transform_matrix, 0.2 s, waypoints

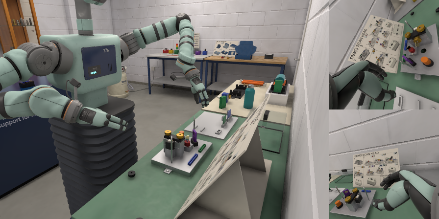R 389 -234 211, 14 81 -57, 98 -17 0, 35, tips 13 15 104, 20 63 105, 6 63 105. L 486 173 166, 14 15 -98, -81 58 -3, 40, tips 13 -13 105, 17 -65 105, 3 -66 106. Base. Camera 803 -643 469, -49 80 -36, 85 52 -2
right matrix: 0.103 0.985 0.141 0.389 0.563 -0.174 0.808 -0.234 0.820 -0.004 -0.572 0.211; gripper: 0.035; thumb: 0.013 0.015 0.104; index: 0.020 0.063 0.105; middle: 0.006 0.063 0.105
left matrix: -0.567 -0.812 0.141 0.486 -0.799 0.583 0.146 0.173 -0.200 -0.030 -0.979 0.166; gripper: 0.040; thumb: 0.013 -0.013 0.105; index: 0.017 -0.065 0.105; middle: 0.003 -0.066 0.106
base: 0.000 0.000 0.000

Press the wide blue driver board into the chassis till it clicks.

right matrix: 0.104 0.985 0.140 0.389 0.563 -0.174 0.808 -0.234 0.820 -0.005 -0.572 0.212; gripper: 0.036; index: 0.020 0.064 0.105
left matrix: -0.526 -0.841 0.125 0.491 -0.830 0.540 0.143 0.194 -0.188 -0.029 -0.982 0.166; index: 0.017 -0.064 0.105
